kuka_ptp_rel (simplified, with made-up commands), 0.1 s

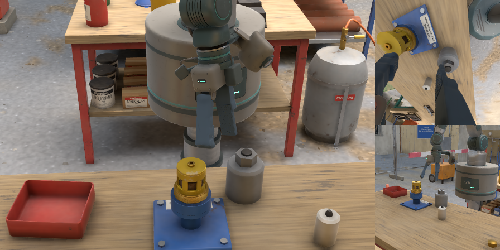R joints 19 29 124 36 20 -96, 506 -113 174, 24 13 -96, -67 74 -7, 78. Torso joints 267. Camera 1311 -431 721, -82 24 -53, 28 96 0

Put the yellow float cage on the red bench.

PTP_REL {A1 1.51, A2 0.01, A3 0.46, A4 7.75, A5 -0.17, A6 -5.27}
